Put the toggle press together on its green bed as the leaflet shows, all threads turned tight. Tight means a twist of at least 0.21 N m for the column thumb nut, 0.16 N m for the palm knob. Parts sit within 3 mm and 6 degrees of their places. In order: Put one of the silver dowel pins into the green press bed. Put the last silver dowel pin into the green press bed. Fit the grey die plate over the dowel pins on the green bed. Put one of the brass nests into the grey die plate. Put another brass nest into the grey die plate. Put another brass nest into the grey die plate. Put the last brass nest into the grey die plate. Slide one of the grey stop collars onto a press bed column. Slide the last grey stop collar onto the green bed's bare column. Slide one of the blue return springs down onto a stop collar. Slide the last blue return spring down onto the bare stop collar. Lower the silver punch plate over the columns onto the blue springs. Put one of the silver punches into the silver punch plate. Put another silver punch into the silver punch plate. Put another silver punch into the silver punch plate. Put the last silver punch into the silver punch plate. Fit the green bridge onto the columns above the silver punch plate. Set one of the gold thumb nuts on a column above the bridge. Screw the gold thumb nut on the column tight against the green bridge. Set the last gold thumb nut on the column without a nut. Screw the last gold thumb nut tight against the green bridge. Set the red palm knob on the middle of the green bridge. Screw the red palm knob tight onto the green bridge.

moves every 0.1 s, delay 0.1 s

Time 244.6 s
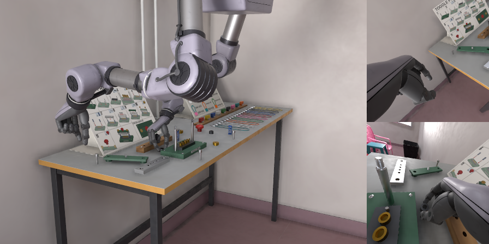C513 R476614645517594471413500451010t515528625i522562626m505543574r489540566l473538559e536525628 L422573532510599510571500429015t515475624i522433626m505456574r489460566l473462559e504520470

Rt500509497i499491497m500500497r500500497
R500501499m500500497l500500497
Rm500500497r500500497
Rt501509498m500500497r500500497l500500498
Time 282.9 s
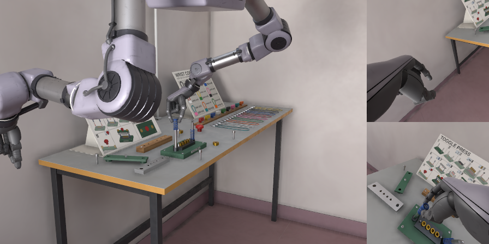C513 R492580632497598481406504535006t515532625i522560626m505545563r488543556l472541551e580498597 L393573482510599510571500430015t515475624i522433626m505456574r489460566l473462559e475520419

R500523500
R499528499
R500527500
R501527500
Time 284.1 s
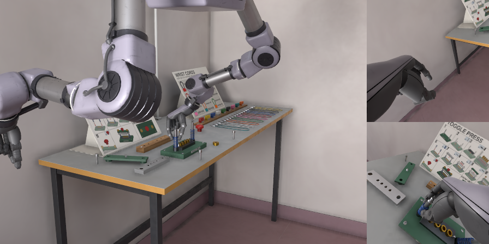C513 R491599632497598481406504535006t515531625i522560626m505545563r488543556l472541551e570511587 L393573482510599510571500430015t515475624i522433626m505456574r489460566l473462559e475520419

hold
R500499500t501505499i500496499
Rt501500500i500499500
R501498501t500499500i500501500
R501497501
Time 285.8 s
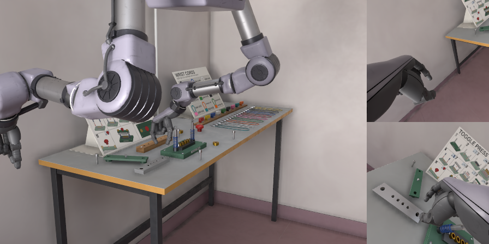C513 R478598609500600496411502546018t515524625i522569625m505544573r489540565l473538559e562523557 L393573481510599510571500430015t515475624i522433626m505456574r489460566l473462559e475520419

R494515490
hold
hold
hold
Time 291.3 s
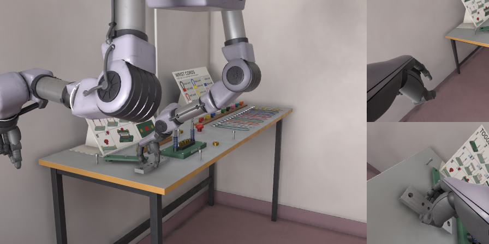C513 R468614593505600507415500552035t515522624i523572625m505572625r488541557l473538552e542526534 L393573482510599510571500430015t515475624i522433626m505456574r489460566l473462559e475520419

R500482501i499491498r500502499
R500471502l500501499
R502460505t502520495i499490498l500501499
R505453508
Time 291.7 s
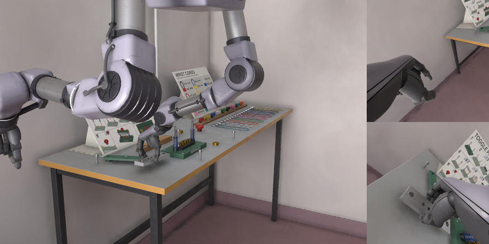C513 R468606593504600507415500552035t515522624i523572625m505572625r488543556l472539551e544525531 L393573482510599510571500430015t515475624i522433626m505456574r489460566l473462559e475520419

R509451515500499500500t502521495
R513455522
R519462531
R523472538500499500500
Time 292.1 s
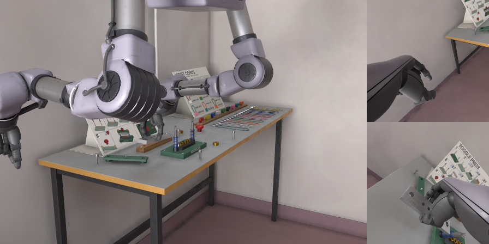C513 R472586599504600507414500552035t515522624i523572625m505572625r488543555l472540550e551523532 L393573481510599510571500430015t515475624i522433626m505456574r489460566l473462559e475520419

R526481543
R526488545500499500500
R527492546
R527494545
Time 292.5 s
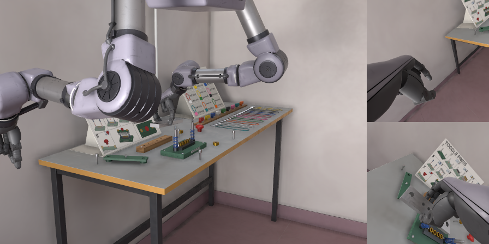C513 R483578616504600507414500550035t515522624i523572625m505572625r488543555l472540550e570519558 L393573482510599510571500430015t515475624i522433626m505456574r489460566l473462559e475520419

R528496545501499500500
R526498544
R520504536
R513510525
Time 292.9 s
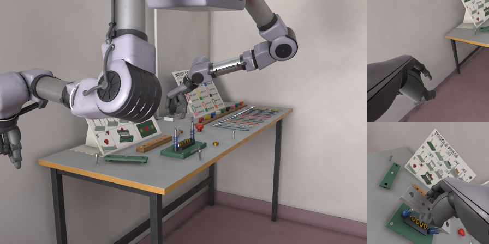C513 R493576633504600507413500550035t515522624i523572625m505572625r488543555l472540550e583502585 L393573482510599510571500430015t515475624i522433626m505456574r489460566l473462559e475520419

R507513512
R503511504
R500507500
R500504500
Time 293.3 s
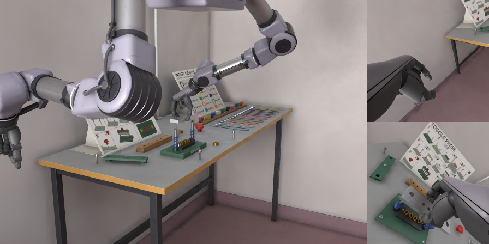C513 R498581642503600507413499550035t515522624i523572625m505572625r488543555l472540550e583501589 L393573482510599510571500430015t515475624i522433626m505456574r489460566l473462559e475520419

Rt502520495
hold
hold
hold
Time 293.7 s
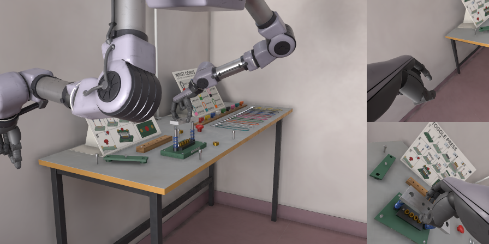C513 R498582642503600508413499549035t515522624i523572625m505572625r488543555l472540550e582502588 L393573482510599510571500430015t515475624i522433626m505456574r489460566l473462559e475520419

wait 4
R499504500502500498500
R498507500503499496500
R497509499
R498508500
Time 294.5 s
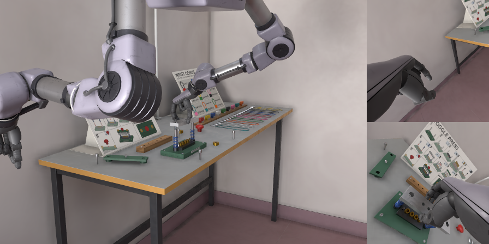C513 R498584642506599509413501549035t515522624i523572625m505572625r488543555l472540550e580505586 L393573482510599510571500430015t515475624i522433626m505456574r489460566l473462559e475520419

R500507500501500500500
R500506500
R500505501
R500504501
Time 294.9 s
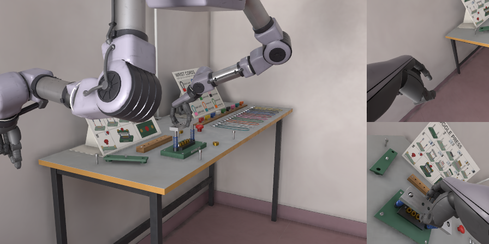C513 R498587642507599511413501549035t515522624i523572625m505572625r488543555l472540550e578508583 L393573482510599510571500430015t515475624i522433626m505456574r489460566l473462559e475520419

R500502500
hold
hold
hold
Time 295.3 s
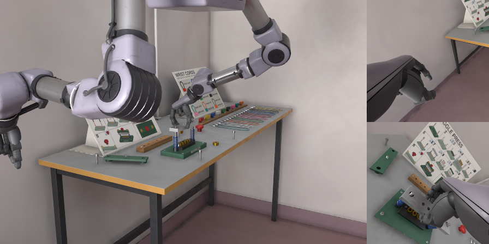C513 R498589642507599511413501549035t515522624i523572625m505572625r488543555l472540550e577509582 L393573482510599510571500430015t515475624i522433626m505456574r489460566l473462559e475520419

hold
hold
R500499501
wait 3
R500509501
R500517501
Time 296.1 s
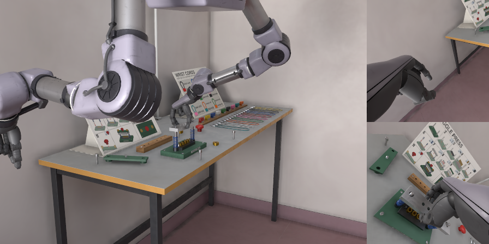C513 R498588642507599511413501549035t516522624i523572625m505572625r488543555l472540550e577509582 L393573482510599510571500430015t515475624i522433626m505456574r489460566l473462559e475520419

R500514500
R500507501
hold
hold
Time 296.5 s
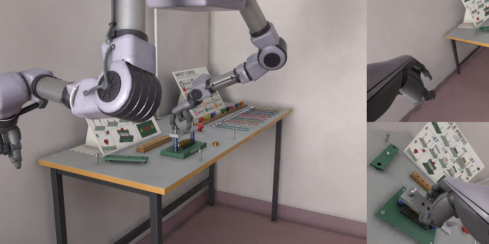C513 R498594642507599511413501549035t516522624i523572625m505572625r488543555l472540550e574512580 L393573482510599510571500430015t515475624i522433626m505456574r489460566l473462559e475520419

hold
Rt501516497i499492499m500492498
Rt500505499i500497499m500497499
R500499500t500499500i500501500m500501500
R500498500
R500496500i500501500m500501500
R500494500t500499500i500501500m500501500
R500491500t500498500i500503500m500503500
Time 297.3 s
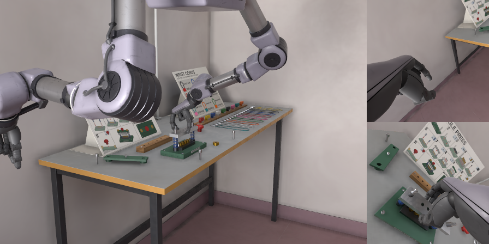C513 R498593642507599511413501549039t516520625i523573625m505573625r488543555l472540550e574512580 L393573482510599510571500430015t515475624i522433626m505456574r489460566l473462559e475520419

R499489501t500493500i501506500m500506500r500499503l500499503
R491488506i501506500m500506500r500499505l500499504
R480489511r500499505l500499504
R468492517499499500500r500499505l500499505
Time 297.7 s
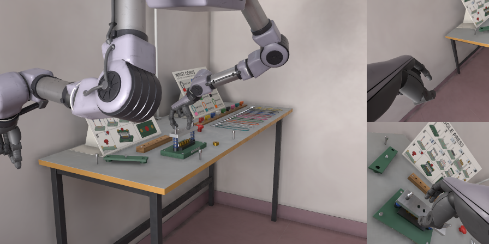C513 R497589643507599511413501549049t516514625i523579625m505578625r488543558l472539553e575510582 L393573482510599510571500430015t515475624i522433626m505456574r489460566l473462559e475520419

R461498516498498500500r500499505l500499504
R459504501498497501500r500498504l500499504
R460509482497495501500r500499503
R470511467497495501500t500501500
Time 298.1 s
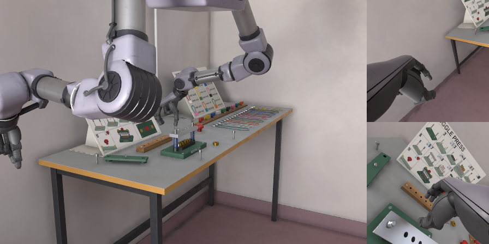C513 R481588648506599509411501546053t515513625i524580625m505580625r489541564l473538558e561518584 L393573482510599510571500430015t515475624i522433626m505456574r489460566l473462559e475520419

R478511463497495502500
R487510466498496501500
R492508473498497501500
R495504484
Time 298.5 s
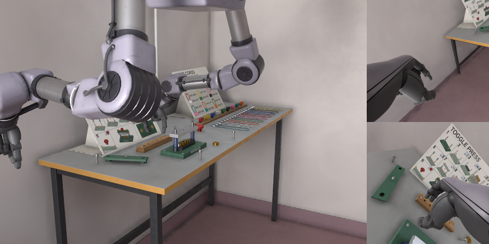C513 R471592634504600505408501540052t516513625i524580625m505580625r489541566l473538559e553524573 L393573482510599510571500430015t515475624i522433626m505456574r489460566l473462559e475520419

hold
hold
hold
hold
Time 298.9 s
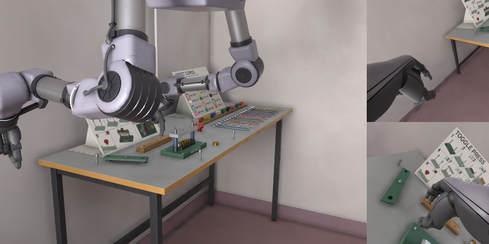C513 R469593630503600504408501539052t516513625i524580625m505580625r489541566l473538559e552525570 L393573482510599510571500430015t515475624i522433626m505456574r489460566l473462559e475520419

Rt499497500i500504501m500496498
Rt499490501i501512502m500479488
Rt500481500i502519500m500466469
Rt501479498i502518498m500470460
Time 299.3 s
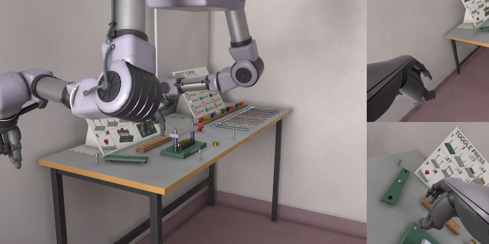C513 R470593630503600504408501539056t515507625i524589627m505566618r489541566l473538559e552525570 L393573482510599510571500430015t515475624i522433626m505456574r489460566l473462559e475520419

Rt500484498i501512498m500485467
Rm500497480
Rm500499490
Rm500500495
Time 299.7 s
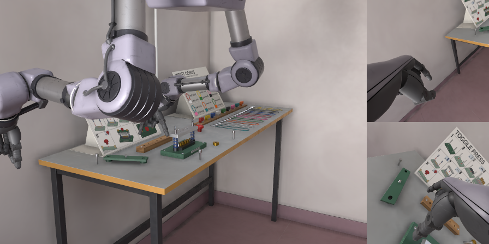C513 R470593630503600504408501539071t515488623i526605625m505544578r489541566l473538559e552525570 L393573482510599510571500430015t515475624i522433626m505456574r489460566l473462559e475520419

hold
hold
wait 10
R488502494499499500500t500508502i499495501
R474504488499497500500t500511502i499491501
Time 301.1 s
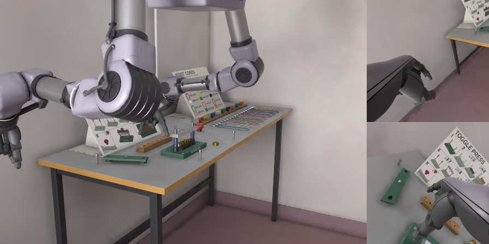C513 R469593630503600504408501539071t515488623i526604625m505544574r489541566l473538559e552525570 L393573482510599510571500430015t515475624i522433626m505456574r489460566l473462559e475520419

R460505483498496501500t500513501i499489500
R455506480497495501500t500511500i499490500
R453506479496494501500t500509500i499490500
R452506479496494502500t500509500i499490500
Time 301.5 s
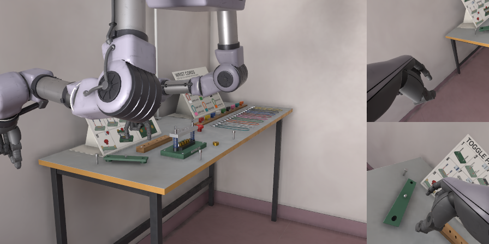C513 R452596622502600501405502533049t515503625i524591626m505544574r489541566l473538559e538529566 L393573482510599510571500430015t515475624i522433626m505456574r489460566l473462559e475520419

R452506480496494502500t500510500i499489500
R452506479496494502500t500510500i499489500
R453505479497494501500t500509500i499489500
R455505480497495501500t500508500i499489500
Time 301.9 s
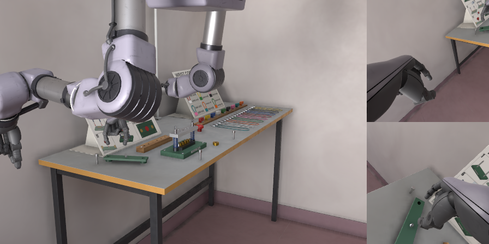C513 R432599613499600495403501524031t515514625i523577626m505544574r489541566l473538559e518530563 L393573482510599510571500430015t515475624i522433626m505456574r489460566l473462559e475520419

R462505483497496501500t500507500i500495500
R471504488498497501500t500508500i500495500
R484502493t500503499i499494499
Rt501512497i499483496m500500497r500500498l500500498
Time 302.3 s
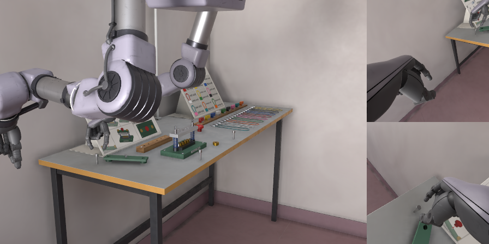C513 R417600607499600491402500518018t515523625i522568626m505544574r489541566l473538559e503527563 L393573482510599510571500430015t515475624i522433626m505456574r489460566l473462559e475520419

Rt500502500i500499500m500500499r500499500l500500501
Rt500505499i500497499l500499500
R500501501t500497501i501508502m500500502l500500501
R499507500t500498501r500500501
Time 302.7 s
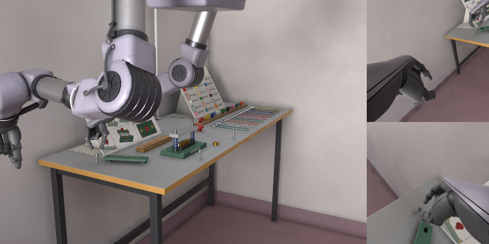C513 R416601607499600491402500518009t515529624i522561624m505544573r489540566l473537559e502527562 L393573482510599510571500430015t515475624i522433626m505456574r489460566l473462559e475520419

R497512499
R497513498
R497511499
R499508499
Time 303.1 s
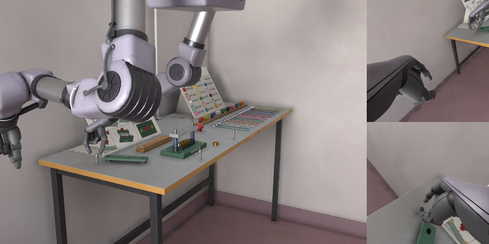C513 R415605606499600491402500518014t515526625i522566626m505544574r489540566l473538559e500526563 L393573482510599510571500430015t515475624i522433626m505456574r489460566l473462559e475520419

R500504500
hold
hold
hold
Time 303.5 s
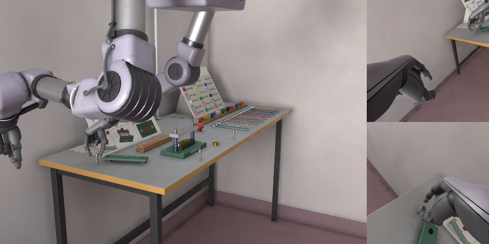C513 R415607606499600491402500518014t515526625i522566626m505544574r489540566l473538559e499526564 L393573482510599510571500430015t515475624i522433626m505456574r489460566l473462559e475520419

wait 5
R502500499
R504500497
R504500497
hold
hold
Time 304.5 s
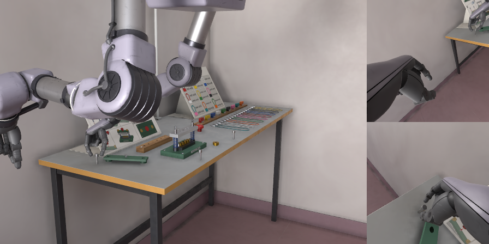C513 R416607605499600491402500518014t515526625i522566626m505544574r489540566l473538559e500526563 L393573482510599510571500430015t515475624i522433626m505456574r489460566l473462559e475520419

hold
Rt500505500i500497500
Rt500507500i500495500
hold
Rt500506500i500495500
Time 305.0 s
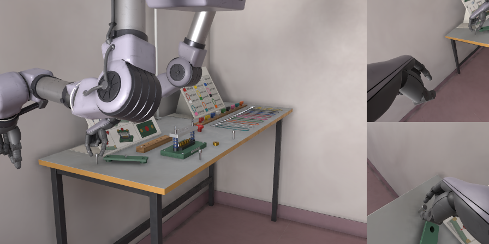C513 R416607605499600491402500518009t515530625i522564626m505544574r489540566l473538559e500526563 L393573482510599510571500430015t515475624i522433626m505456574r489460566l473462559e475520419

Ri500495500
Rt500504499i500496499m500500499r500500499
Rt500508497i499493497m500500497r500500497l500500498
Rt501508497
